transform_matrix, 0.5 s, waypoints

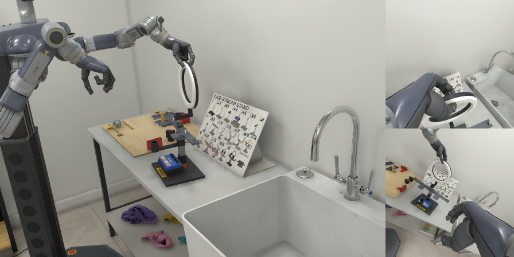R 346 -331 495, -8 16 -98, 91 42 0, 35, tips 15 22 125, 23 71 125, 7 72 125, -10 41 66, -22 39 59. L 646 17 486, 19 -55 -81, -94 -35 1, 14, tips 14 -31 124, 24 -60 125, 6 -60 125, -10 -43 56, -22 -42 51. Base. Camera 672 -1642 828, -1 93 -36, 100 -2 -8
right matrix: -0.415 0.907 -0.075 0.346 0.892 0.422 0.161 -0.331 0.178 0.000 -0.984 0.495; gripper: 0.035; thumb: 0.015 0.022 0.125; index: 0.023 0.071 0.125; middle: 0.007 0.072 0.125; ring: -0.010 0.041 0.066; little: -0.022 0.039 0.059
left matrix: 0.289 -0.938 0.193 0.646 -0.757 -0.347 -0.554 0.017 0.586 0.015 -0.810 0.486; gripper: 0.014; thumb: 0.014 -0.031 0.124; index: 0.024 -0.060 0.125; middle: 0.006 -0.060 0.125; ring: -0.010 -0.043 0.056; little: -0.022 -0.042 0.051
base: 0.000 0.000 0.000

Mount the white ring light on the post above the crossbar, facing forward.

right matrix: -0.415 0.907 -0.075 0.346 0.893 0.422 0.159 -0.332 0.176 -0.001 -0.984 0.495; gripper: 0.036; little: -0.021 0.039 0.059
left matrix: 0.290 -0.938 0.192 0.645 -0.756 -0.348 -0.554 0.017 0.586 0.015 -0.810 0.463; gripper: 0.000; thumb: 0.016 -0.049 0.118; index: 0.022 -0.051 0.122; middle: 0.006 -0.050 0.121
